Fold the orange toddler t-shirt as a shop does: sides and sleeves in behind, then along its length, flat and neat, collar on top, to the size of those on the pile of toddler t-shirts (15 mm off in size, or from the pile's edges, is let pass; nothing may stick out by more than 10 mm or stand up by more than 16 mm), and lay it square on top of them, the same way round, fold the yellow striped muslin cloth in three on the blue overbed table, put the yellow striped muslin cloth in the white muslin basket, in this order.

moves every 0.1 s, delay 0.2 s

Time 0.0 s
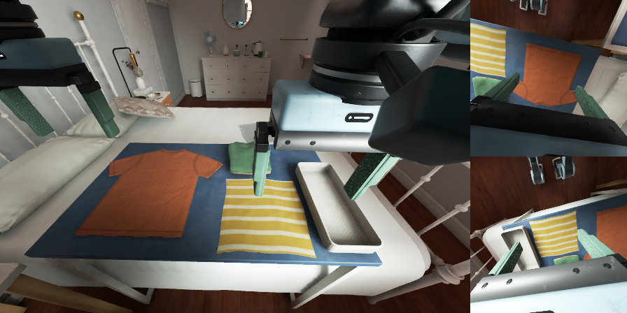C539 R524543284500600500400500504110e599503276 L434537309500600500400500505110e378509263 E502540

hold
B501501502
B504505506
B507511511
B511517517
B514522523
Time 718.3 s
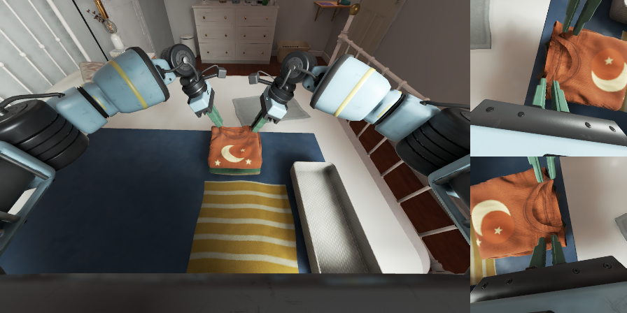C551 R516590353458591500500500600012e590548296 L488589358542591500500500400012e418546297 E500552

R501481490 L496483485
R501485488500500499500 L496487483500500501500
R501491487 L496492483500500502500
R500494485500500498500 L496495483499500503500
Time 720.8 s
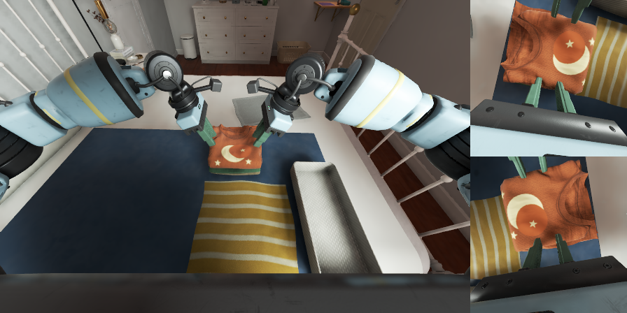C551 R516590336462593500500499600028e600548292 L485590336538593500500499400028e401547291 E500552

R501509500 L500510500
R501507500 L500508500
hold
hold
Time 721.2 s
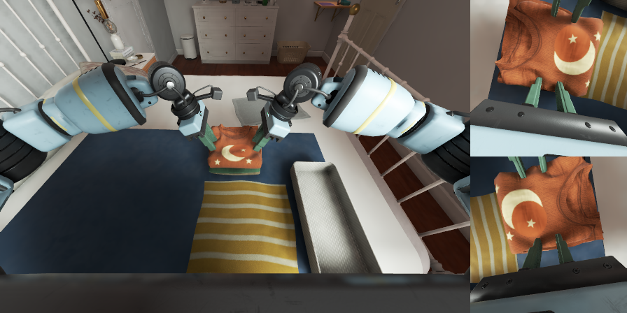C551 R516594336462592500500500600028e601550292 L485594336538593500500499400028e401549291 E500552

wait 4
R500501501 L500501500
R500503501 L500502500
R500504500 L500503500
R500504500 L500503500
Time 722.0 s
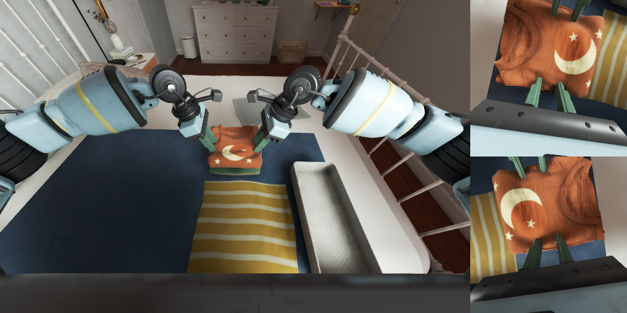C551 R517595336462593500500499600028e601551292 L485595336538593500500500400028e401549291 E500552

R500505500
L500503500
R500504500
hold
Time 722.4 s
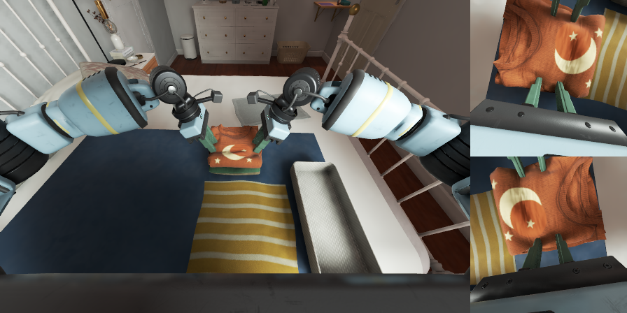C551 R517596336462592501500499600028e601551292 L485596336538593500500500400028e401550291 E500552

L500503501
hold
L500503500
hold
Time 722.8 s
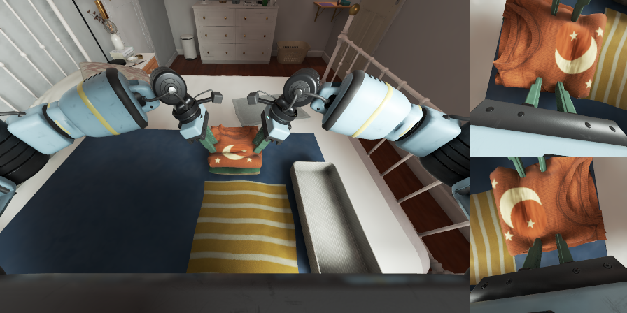C551 R517596336462592501500499600028e601551292 L485596336538593500500500400028e401550291 E500552

L500503501
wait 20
R499500501 L500498501
R499495501 L499493501
R499490500 L500489501
R499485500 L500485500
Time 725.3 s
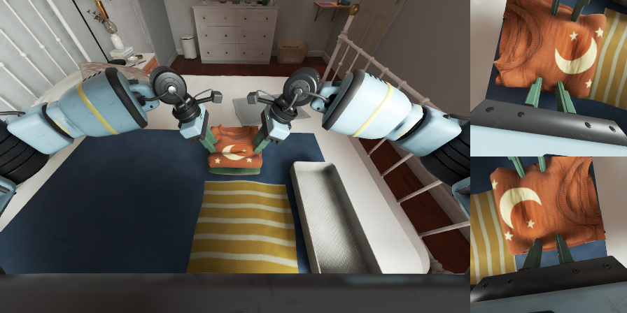C551 R517595336462593500500500600028e601551292 L484595336538593499500499400028e401549291 E500552

R499483499499500500500 L500483499
R500483498 L500483498501500499500
R499483493 L500483493
R499484487500500501500 L500483487
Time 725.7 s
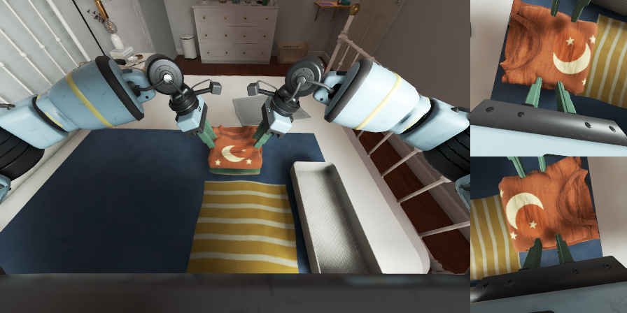C551 R516589335462592500500500600028e600548292 L484588335538592500500500400028e401547291 E500552

R499487483 L501487483
R500491482 L501492483
R499495483 L500495484
R499497485 L500497485
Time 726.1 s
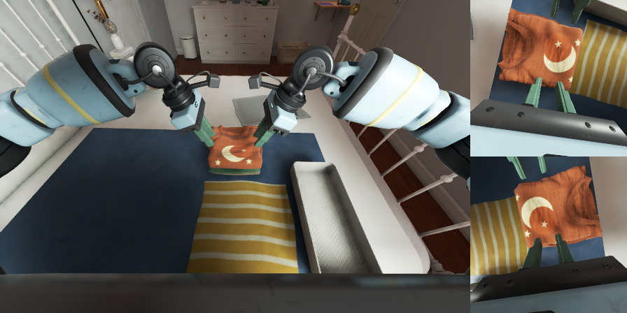C551 R516583329461592500500500600028e603546291 L485583329539592500500500400028e398544290 E500552

R499498487 L500498486
R499499489 L500499489
L500500494
hold
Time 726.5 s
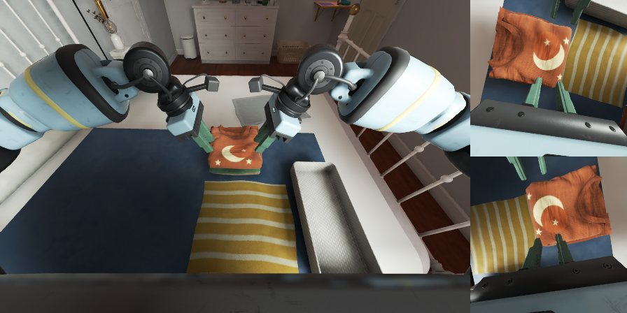C551 R516582323461592500500500600028e605545290 L485581323539592500500500400028e395544288 E500552

hold
hold
R497501498500500501493 L500501498500500499493
R493501497500500502500 L500503497500500498500
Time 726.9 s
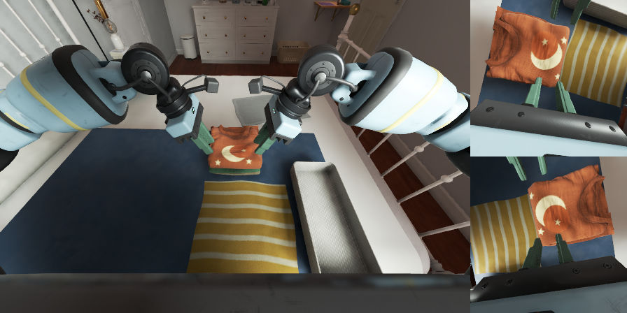C551 R516582322461592499500501600028e605545290 L485581322539592500500500400028e395544288 E500552

R490502496501500503500 L500505496500500497500
R489503496501500503493 L500506496499500496493
R489505496500500503500 L499507496499500495500
R489507497500500504495 L499508496500500495495
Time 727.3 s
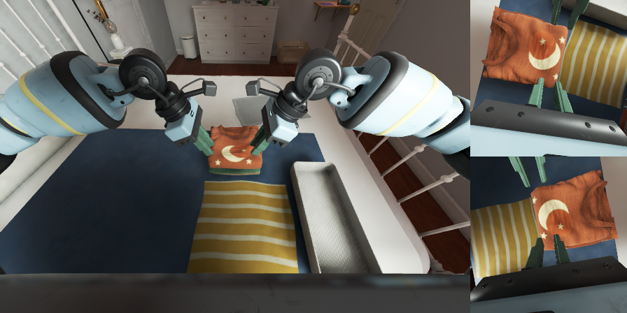C551 R512583321458591500500500600014e605547290 L485583321543590500500500400014e393546287 E500552

R491509497500500505500 L500510497500500495500
R494510498500500505500 L500511499500500496500
R497512500e502505498 L500512500
R499513501 L500513501
